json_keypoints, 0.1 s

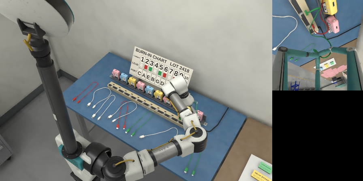R 655 -291 925, 3 -44 -90, 53 -76 39, 0, tips 0 0 165, 8 4 168, -7 4 168. Base. Camera -284 -604 2300, 51 41 -75, 59 -81 -4
{"arm": {"points": [652.1, -237.8, 1032.7, 650.2, -283.2, 921.2, 660.7, -298.3, 929.0], "thumb": [0.0, -0.4, 165.4], "index": [7.7, 3.9, 167.7], "middle": [-7.2, 4.4, 167.6]}, "base": [0.0, 0.0, 0.000]}

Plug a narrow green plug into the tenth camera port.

{"arm": {"points": [675.6, -228.4, 1032.0, 678.2, -281.0, 923.7, 685.6, -296.8, 933.4], "thumb": [0.0, 5.8, 161.9], "index": [-3.3, -1.3, 160.9], "middle": [3.7, -2.0, 160.8]}, "base": [0.1, -0.1, 0.000]}
